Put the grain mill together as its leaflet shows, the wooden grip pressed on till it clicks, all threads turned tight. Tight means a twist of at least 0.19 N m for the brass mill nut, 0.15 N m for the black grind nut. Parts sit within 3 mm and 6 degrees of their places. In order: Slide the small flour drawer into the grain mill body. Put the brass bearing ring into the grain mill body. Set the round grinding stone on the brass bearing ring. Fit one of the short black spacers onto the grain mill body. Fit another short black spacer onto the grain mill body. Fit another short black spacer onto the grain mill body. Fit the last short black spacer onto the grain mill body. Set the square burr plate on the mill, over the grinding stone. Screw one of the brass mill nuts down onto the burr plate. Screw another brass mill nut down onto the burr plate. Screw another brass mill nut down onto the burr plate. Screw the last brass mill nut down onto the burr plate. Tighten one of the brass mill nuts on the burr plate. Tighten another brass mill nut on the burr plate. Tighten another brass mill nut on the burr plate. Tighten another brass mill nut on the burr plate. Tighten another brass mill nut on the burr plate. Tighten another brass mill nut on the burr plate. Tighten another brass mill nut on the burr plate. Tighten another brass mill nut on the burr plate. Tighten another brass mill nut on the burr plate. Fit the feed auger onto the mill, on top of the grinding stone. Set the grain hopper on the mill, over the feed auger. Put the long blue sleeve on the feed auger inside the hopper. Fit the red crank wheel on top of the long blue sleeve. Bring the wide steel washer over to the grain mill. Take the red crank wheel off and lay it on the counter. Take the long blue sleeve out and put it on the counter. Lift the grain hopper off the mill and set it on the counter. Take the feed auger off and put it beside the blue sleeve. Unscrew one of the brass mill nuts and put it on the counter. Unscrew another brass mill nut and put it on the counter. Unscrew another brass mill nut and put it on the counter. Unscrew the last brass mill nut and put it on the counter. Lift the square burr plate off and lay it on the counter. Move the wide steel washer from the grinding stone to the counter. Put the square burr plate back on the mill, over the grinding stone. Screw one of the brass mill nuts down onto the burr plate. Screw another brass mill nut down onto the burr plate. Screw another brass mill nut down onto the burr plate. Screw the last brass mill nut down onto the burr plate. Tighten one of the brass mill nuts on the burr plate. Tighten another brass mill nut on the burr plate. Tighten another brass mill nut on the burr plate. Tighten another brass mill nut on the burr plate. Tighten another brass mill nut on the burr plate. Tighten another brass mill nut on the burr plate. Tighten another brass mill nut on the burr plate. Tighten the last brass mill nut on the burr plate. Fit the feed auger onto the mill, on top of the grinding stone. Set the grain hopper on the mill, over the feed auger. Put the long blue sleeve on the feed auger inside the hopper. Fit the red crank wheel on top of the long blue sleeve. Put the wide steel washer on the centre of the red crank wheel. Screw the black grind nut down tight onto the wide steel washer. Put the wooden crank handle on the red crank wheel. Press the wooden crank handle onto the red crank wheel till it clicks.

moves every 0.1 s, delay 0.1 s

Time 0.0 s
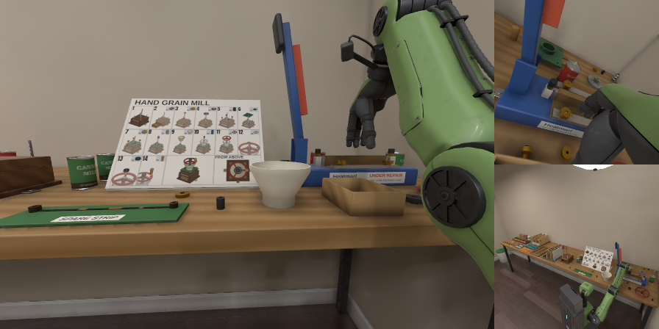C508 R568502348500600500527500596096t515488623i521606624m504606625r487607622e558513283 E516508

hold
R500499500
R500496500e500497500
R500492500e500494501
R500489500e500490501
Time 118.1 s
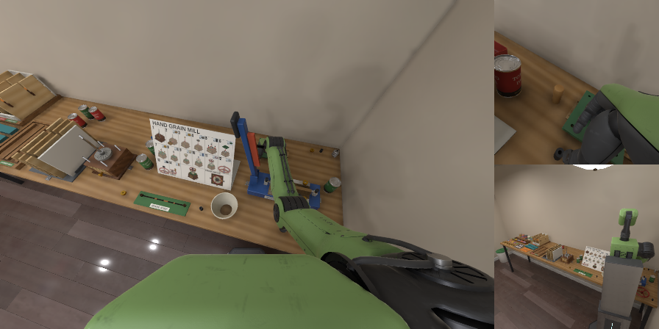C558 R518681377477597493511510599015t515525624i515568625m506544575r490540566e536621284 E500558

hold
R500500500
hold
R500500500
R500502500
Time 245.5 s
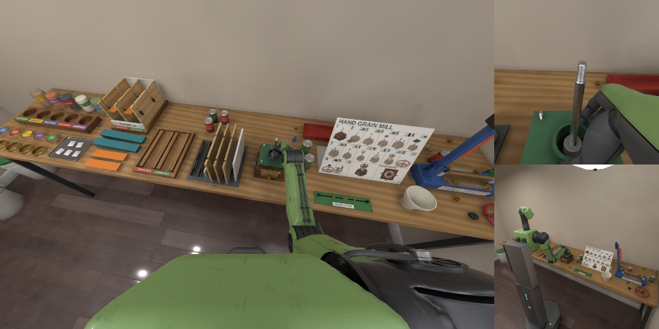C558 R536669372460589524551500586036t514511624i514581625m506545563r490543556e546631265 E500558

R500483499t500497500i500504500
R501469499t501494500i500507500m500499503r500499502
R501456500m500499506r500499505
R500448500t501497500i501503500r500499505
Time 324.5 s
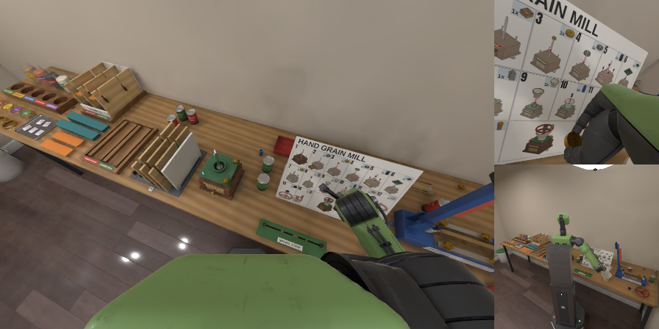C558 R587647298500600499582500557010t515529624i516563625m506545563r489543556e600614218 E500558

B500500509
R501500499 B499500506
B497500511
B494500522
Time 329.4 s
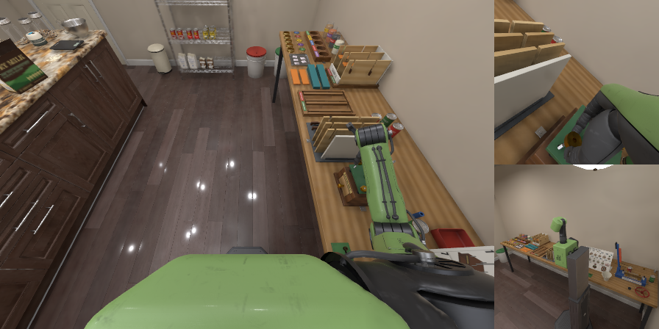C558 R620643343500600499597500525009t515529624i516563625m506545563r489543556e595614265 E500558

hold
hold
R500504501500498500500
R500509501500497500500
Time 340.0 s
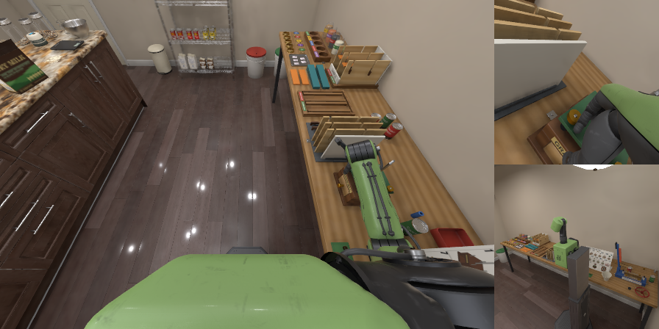C558 R612652339500600500592500538017t515523624i515566625m507544574r490540566e594619256 E500558

R502501516500496500500i500504501
R507501514500499500500i500505501
R511501508500502500500i499508501
R513501502500505500500i499507501
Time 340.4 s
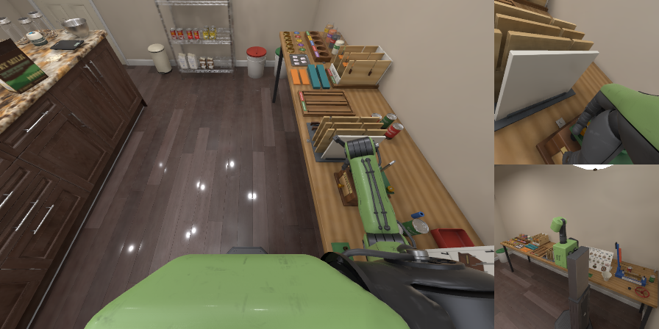C558 R613652344500600500590500544017t515523624i516566625m506544574r490540566e592618260 E500558

R513500495500508500500i499508501
R511500490500509500500
R508501484499509500500i498504500
R502500482500507500500
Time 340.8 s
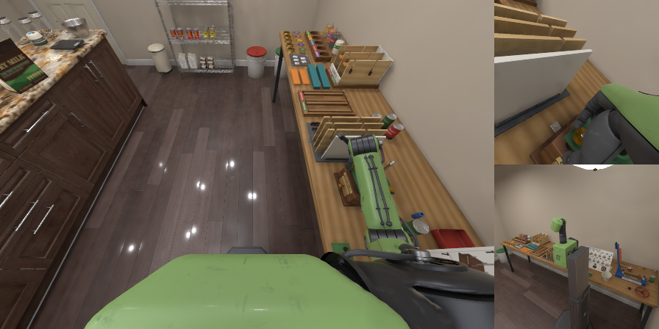C558 R617652343500600501593500536021t515523624i516575626m506544574r490540566e594617260 E500558

R495499485i499496499
R490499490500500500500i500496499
R487500496499496500500i500496499
R487501501499493500500
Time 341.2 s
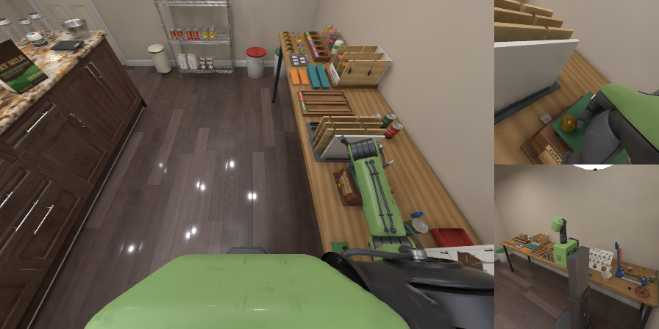C558 R616652338500600501595500531021t515523624i514575626m506544574r490540566e595618257 E500558

R489500507500491500500i501496500
R492500512500491500500i501497500
R495500517501493500500
R501500518500495500500i501502501
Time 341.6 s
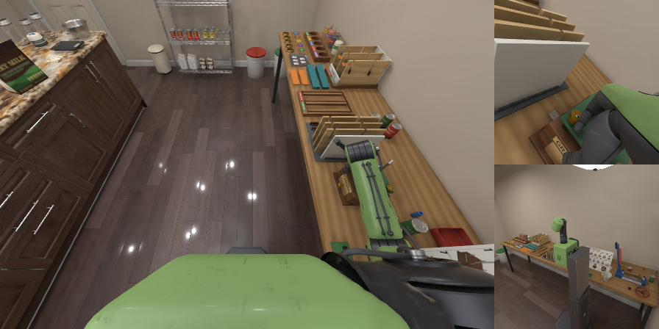C558 R611652340500600500591500541018t515523624i515567625m507544574r490540566e593619257 E500558

R507501515500499500500i500504501
R512501509500502500500i500506501
R514501501500505500500i499506501
R513500496500507500500i499505501
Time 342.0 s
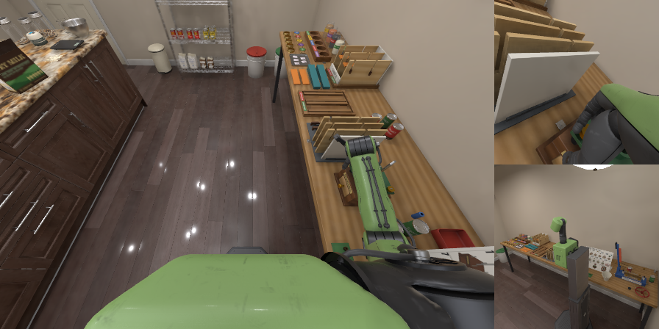C558 R613652344500600500590500543018t515523624i516568625m506544574r490540566e592618260 E500558

R510500490500509500500
R507500485500509500500i498502500
R501500482500507500500i498498499
R495500484
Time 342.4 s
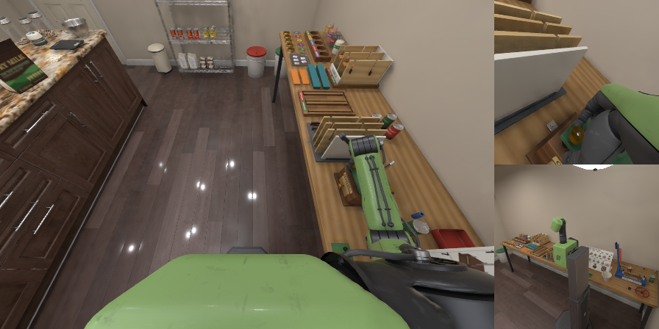C558 R617652342500600500594500533022t515523624i515576626m506544574r490540566e594617259 E500558

R490499490500499500500i500495499
R487499496500496500500
R487500501499493500500i501497500
R488501507500491500500
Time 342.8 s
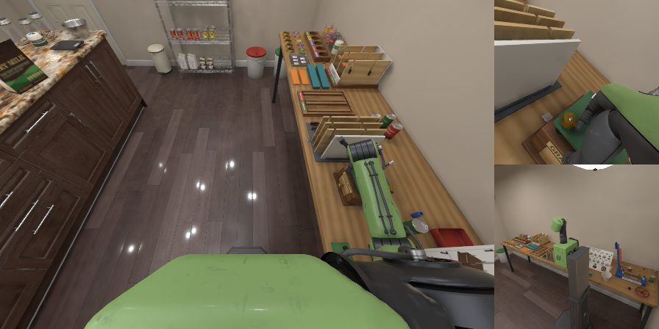C558 R614652338500600500594500533021t515523624i514574625m507544574r490540566e595618256 E500558

R491500513500491500500i501496500
R495500517500493500500i501499500
R502501518500496500500
R507502515i500505501
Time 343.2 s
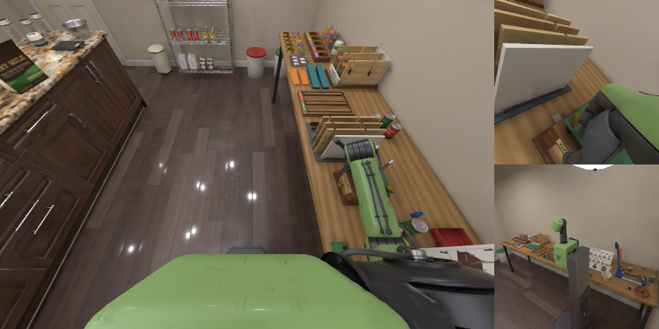C558 R611651341500600500590500543017t515523624i515566625m507544574r490540566e593619258 E500558

R511501508500502500500i500506501
R513501501500505500500i499506501
R513500496500508500500i499505501
R511500490500509500500
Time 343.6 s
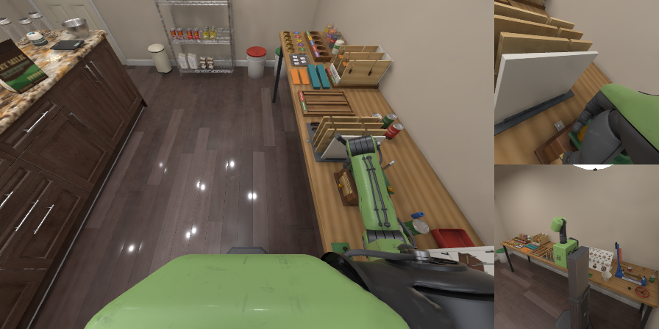C558 R615652345500600500591500541018t515523624i516569625m506544574r490540566e593618261 E500558

R508500484500509500500i498503500
R502500482500507500500
R495500484i499496499
R489499490500499500500i500496499
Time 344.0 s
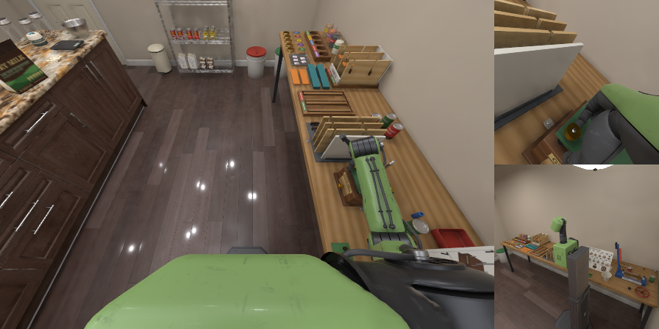C558 R617652340500600500595500531021t515523624i515576626m506544574r490540566e594617259 E500558

R487499497499495500500i500496499
R487500501499493500500
R489501507500492500500i501496500
R491500512501491500500i501496500
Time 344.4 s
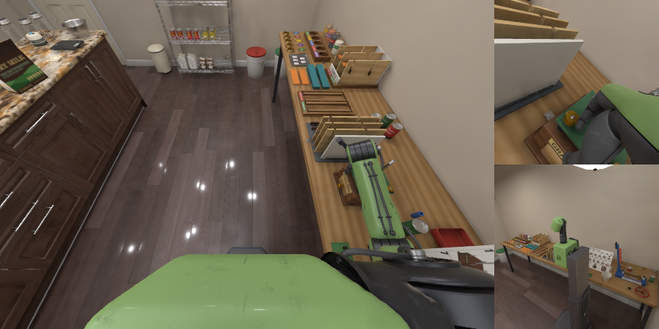C558 R612652338500600500593500537020t515523624i514573625m507544574r490540566e593619256 E500558

R495500518501493500500
R501501519500495500500i501502501
R508502515499499500500i500504501
R512501508500502500500i500505501
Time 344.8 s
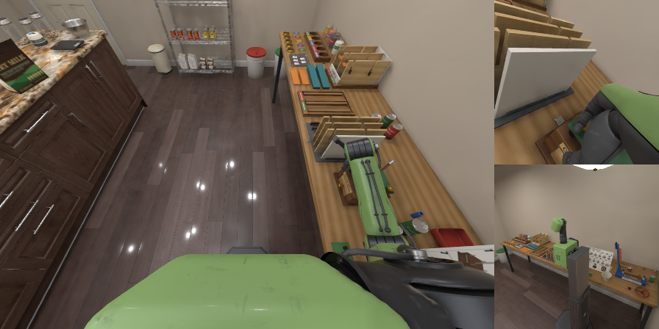C558 R612652343500600500590500544017t515523624i516566625m507544574r490540566e593619258 E500558

R513500501500505500500i499505501
R512499495500507500500i499506501
R511500490500509500500
R509501484500509500500i498506500
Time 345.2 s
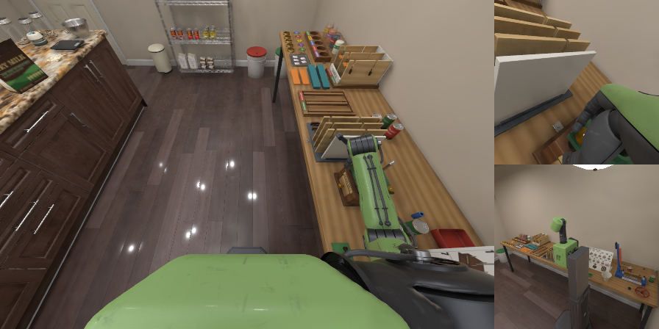C558 R616652345500600500592500540018t515523624i517568626m506544574r490540566e593618261 E500558

R504501480499507500500i498503500
R496500481500504500500i498498499
R490499488500500500500i498496499
R486499496500496500500i499496499
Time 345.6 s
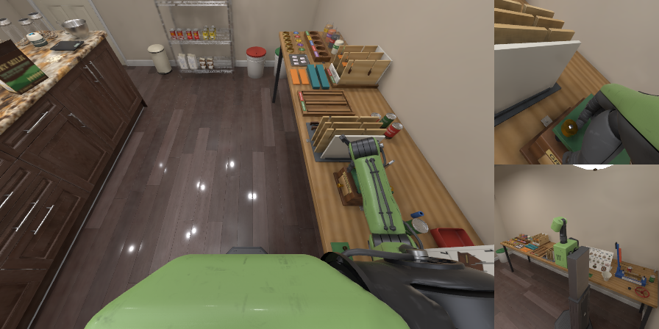C558 R616652339500600501595500531021t515523624i515574626m506544574r490540566e594618257 E500558

R487500503499493500500i500497500
R489501507500491500500i501497500
R492500513500491500500
R495500518501493501500
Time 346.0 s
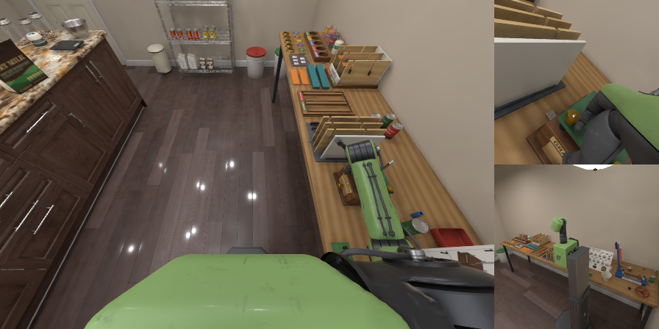C558 R612652338500600500592500538019t515523624i514570625m507544574r490540566e594619256 E500558

R501502519500496500500
R507502515500499500500i500506501
R512501508500502500500
R514500501500505500500i500505501
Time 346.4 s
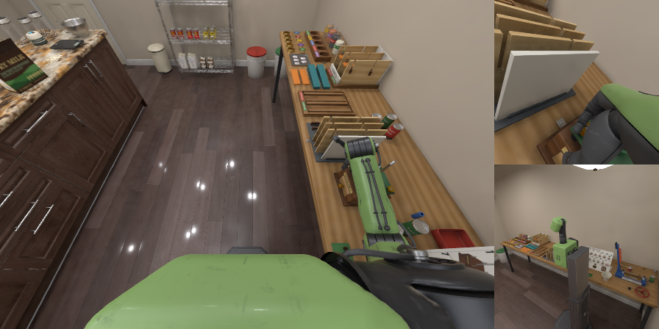C558 R612652344500600500590500544018t515523624i515568625m507544574r490540566e593619259 E500558

R513500495500507500500i499505501
R513500491499509500500i498507501
R515501491499508500500i498509501
R517501493499506500500i496510501
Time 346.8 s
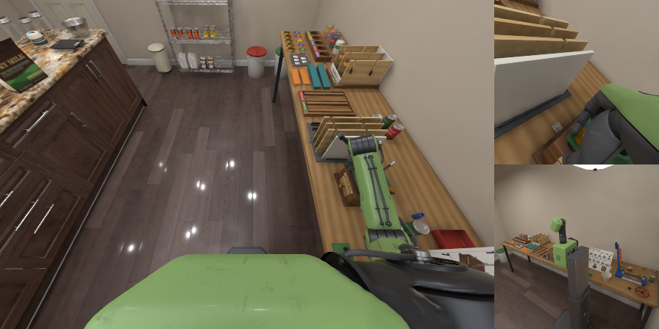C558 R617652344500600501593500537017t515523624i518566625m506544574r490540566e594617260 E500558

R511500496500504500500i497504500
Ri498500500
R498499503500500500500i500498500
Ri501496500
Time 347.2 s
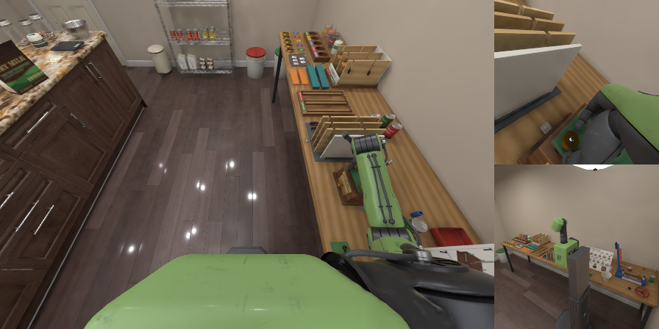C558 R620652344500600500595500531021t515523624i514575626m506544574r490540566e594616262 E500558

Ri501496499
Rt500498500i500498499
R501499498
Ri500501500
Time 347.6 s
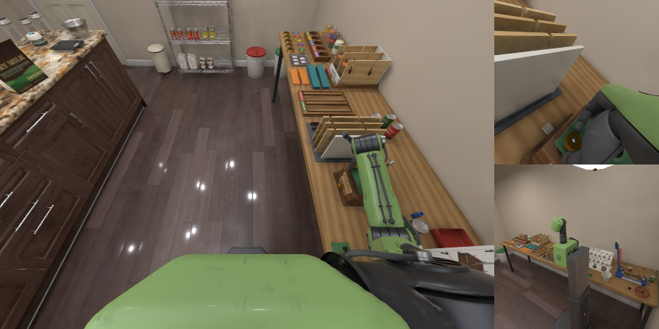C558 R620652344500600500595500532020t515523624i515571625m506544574r490540566e594616262 E500558

R500498500500501500500
R500495500500502500500
R500485500500504500500
R497475502500504500500
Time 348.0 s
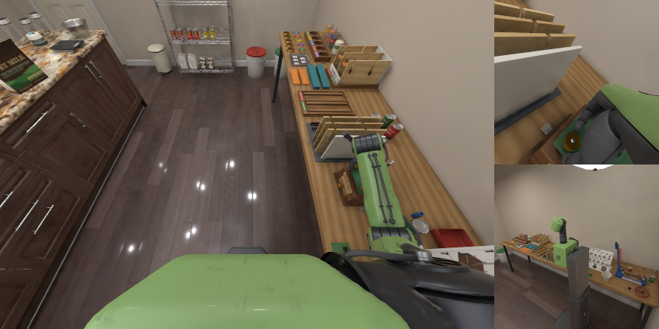C558 R620650343500600500596500530022t515521624i515572625m506544574r490540566e595616263 E500558

R485470509501501502500
R471470516502496503500
R462473520503491504500
R459475521504489504500
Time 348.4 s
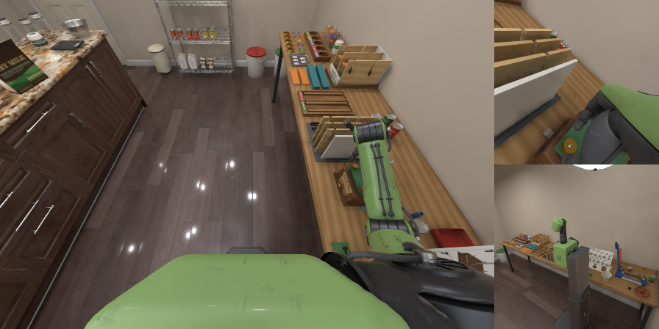C558 R614640347497600502596502529022t515521624i515572625m506544574r490540566e593615268 E500558

R459475520504488504500
R459473519504488504500
R459472517504487504500
R459471516505487503500
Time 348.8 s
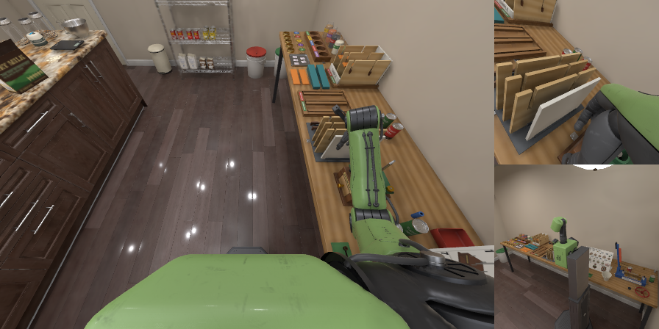C558 R597629355491599507589505545022t515521624i515572625m506544574r490540566e585616276 E500558

R460469514506487503500
R461467512506487503500
R461466510506487502500
R462467508506487502500
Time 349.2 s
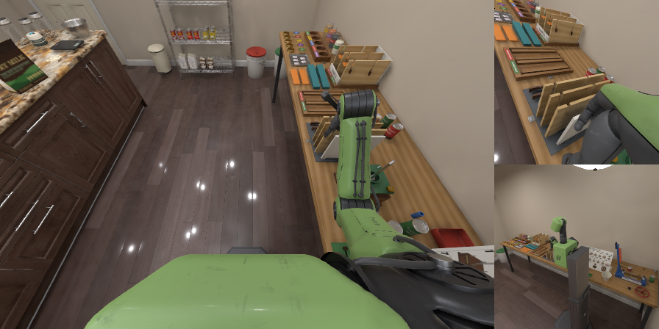C558 R578614361484598512577504564022t515521624i515572625m506544574r490540566e573615286 E500558

R465469506506488501500
R471472504505490501500
R483483502503494501500
R493494500
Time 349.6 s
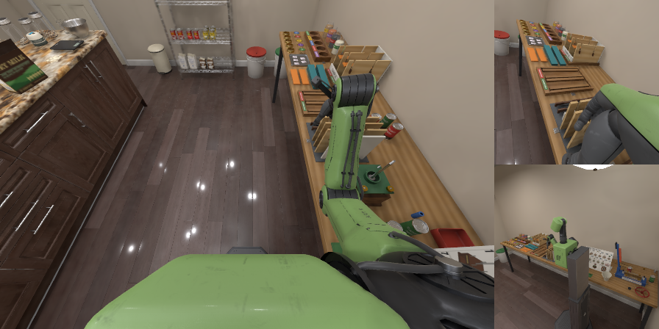C558 R566602363481597517567500574022t515521624i515572625m506544574r490540566e567613291 E500558

R499500500
hold
hold
hold
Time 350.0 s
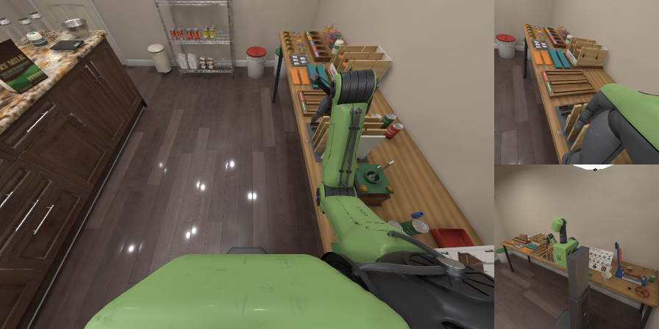C558 R565601364480596518566500576022t515521624i515572625m506544574r490540566e566613292 E500558

B498500498
B492500492
B482500482
B472501472
